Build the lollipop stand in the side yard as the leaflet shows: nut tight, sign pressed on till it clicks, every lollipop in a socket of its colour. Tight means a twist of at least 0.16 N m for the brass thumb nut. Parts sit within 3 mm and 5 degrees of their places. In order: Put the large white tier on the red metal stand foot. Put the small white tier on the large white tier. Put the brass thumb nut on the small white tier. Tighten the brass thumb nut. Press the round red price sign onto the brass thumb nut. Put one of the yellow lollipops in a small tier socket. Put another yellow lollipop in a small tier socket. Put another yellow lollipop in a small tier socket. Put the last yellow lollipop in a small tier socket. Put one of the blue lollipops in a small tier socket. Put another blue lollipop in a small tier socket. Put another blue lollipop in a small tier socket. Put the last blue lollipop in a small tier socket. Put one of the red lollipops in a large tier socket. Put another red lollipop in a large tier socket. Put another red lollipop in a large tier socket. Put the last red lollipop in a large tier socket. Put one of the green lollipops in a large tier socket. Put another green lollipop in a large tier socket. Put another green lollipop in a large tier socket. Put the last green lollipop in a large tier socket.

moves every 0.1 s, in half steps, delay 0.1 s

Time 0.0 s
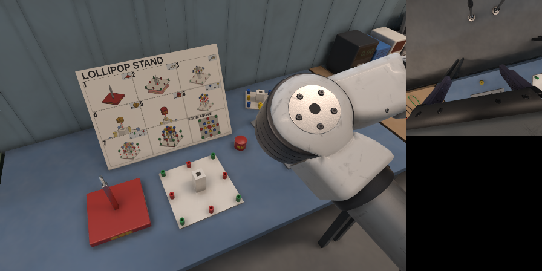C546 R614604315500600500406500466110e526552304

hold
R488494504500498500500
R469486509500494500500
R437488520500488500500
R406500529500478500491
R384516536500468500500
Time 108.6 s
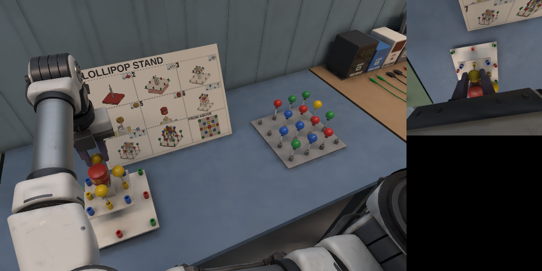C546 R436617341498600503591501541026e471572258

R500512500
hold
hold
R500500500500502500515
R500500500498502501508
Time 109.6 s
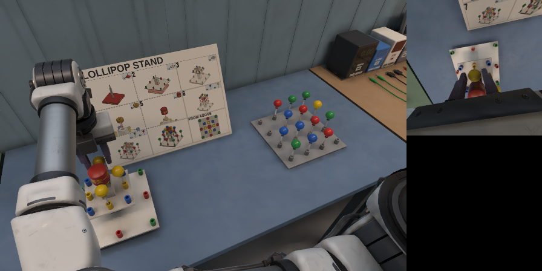C546 R436619341497600503592501540034e471574258

hold
R500476500
R504456502502498499500
R525454513
R551472524500496500500
R584486541500492500500
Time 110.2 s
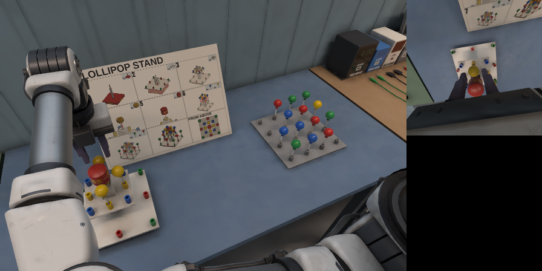C546 R436614342498600503591501541034e471570259

R609494550499488498500
R621502556499486498500
R624506557499484498503
R624508557499480498500
R624508557499478498504
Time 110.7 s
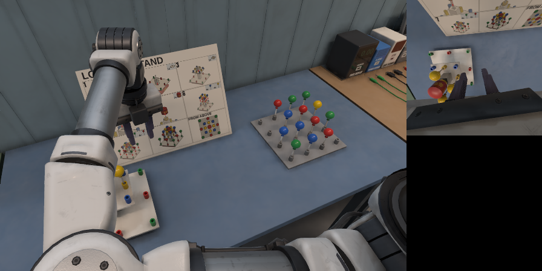C546 R463611355498600502587501550034e471566266

R622510558500476500500e499490568
R624512557502476499505
R624514557500474497500
R622514555500474497500
R621512556499474498500
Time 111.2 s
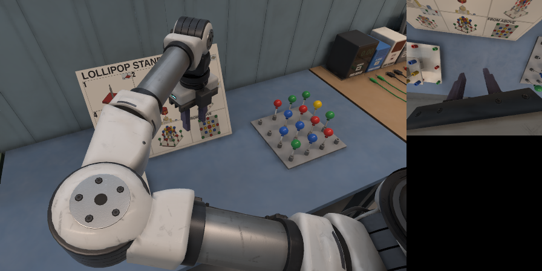C546 R494614370498600501574501567040e471563284

R624514557500472497503
R624514557502472499500
R622516555502472499500
R621514556502474499500
R622514558500474497500
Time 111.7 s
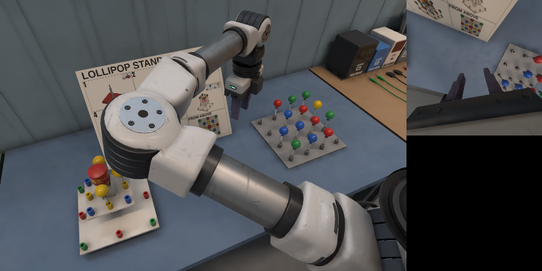C546 R525618384499600500556501583043e479559309

R624516557500474497500
R624518557502474499500
R622518555502476499500e577508595
R621518556502480499500e581516589
R621520556502482499500
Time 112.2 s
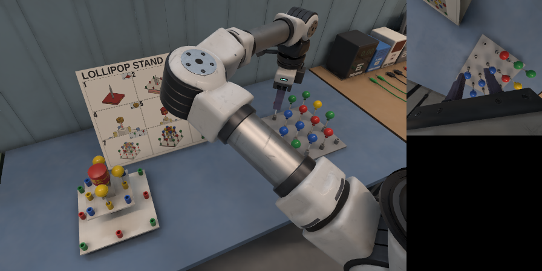C546 R556622399500600499536501593043e495558335

R621522556502482499500
R620526555502484499500
R612530551502488499500
R586532540502492499500
R558532526
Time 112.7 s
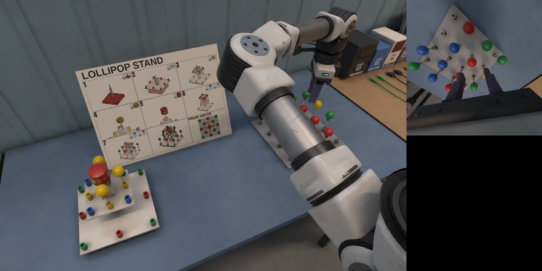C546 R583628413500600499523501597043e520563355

R527520515
R509508506500500500500
hold
hold
R499518498
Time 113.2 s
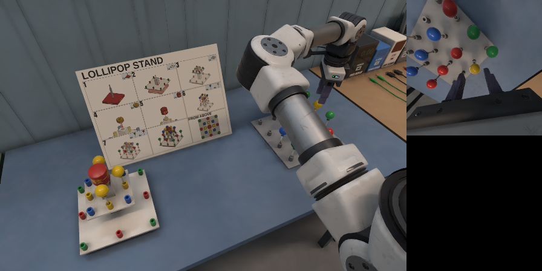C546 R594633418500600499520501598043e527566359

R499536498500500500497
R499546498
R500540500
R500526500
R500510500
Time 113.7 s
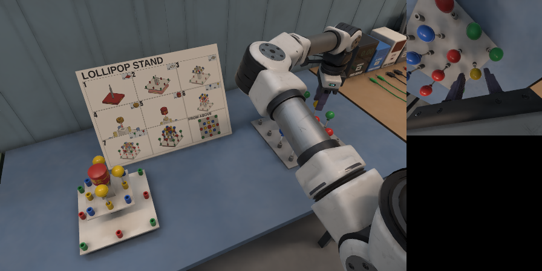C546 R594640417500600499520501598043e527570360

hold
R500500500500500500483
hold
hold
hold
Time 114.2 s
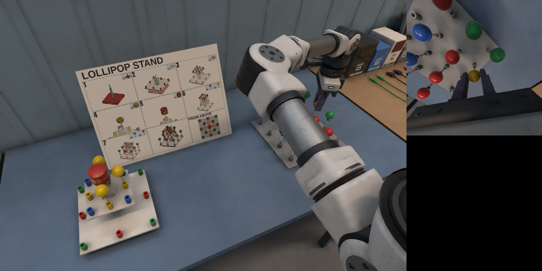C546 R594642418500600499520501598027e527570360

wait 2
R500472500
R499444498
R492422496
R482422489
R465422481500498500500
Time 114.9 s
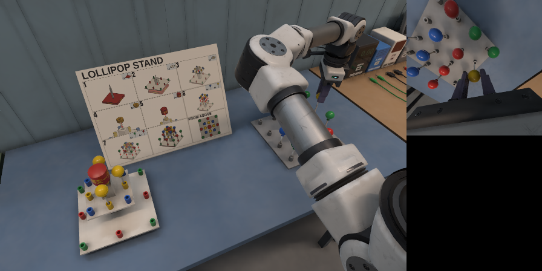C546 R593633417500600499520501598027e526566359

R448426474500496500500
R429430463499496498500
R413436455497494500500e423472445
R400446448498492501500e411498442
R392456444498490501500e409500433
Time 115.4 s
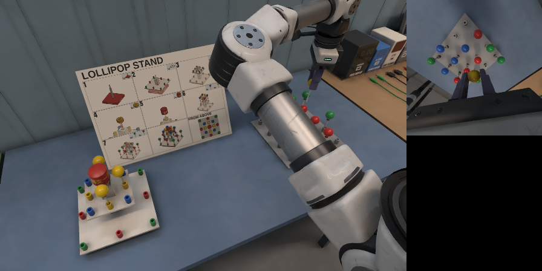C546 R579614409501600499517500598027e513555349

R386464443498490501500e412494424
R385468442498488501500e420486415
R384474440498488501500e424492410
R384480440498486501500
R384482440498486501500
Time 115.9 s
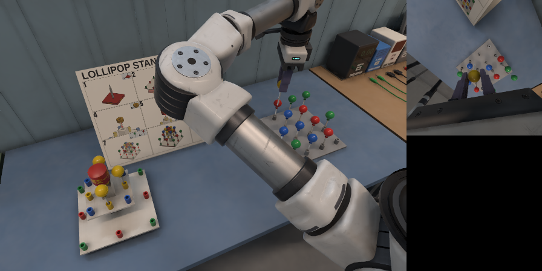C546 R548604393500600500507500600027e492554328

R384484440498484501500
R381484440498484501500
R381484440498484501500e458506399
R381482440498484501500e465510401
R384482440498484501500e473510405
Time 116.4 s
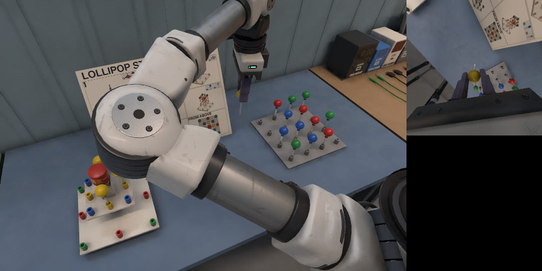C546 R519600377499600499493501600027e478553302

R384482440498482501500e481504406
R384484440498482501500e491492406
R384484440498484501500
R384482440498484501500
R384482440498486501500
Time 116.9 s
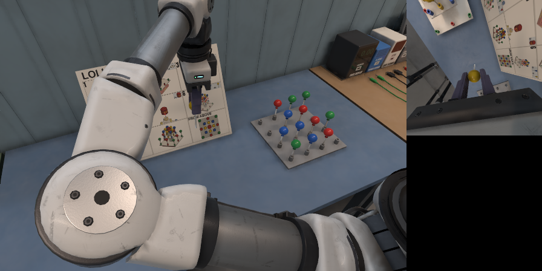C546 R490595361499600498479501598027e474554278

R381482440498486501500
R384484440498486501500
R384484440498486501500
R384484440500488503500e504506462
R384486440500488503500e501510469
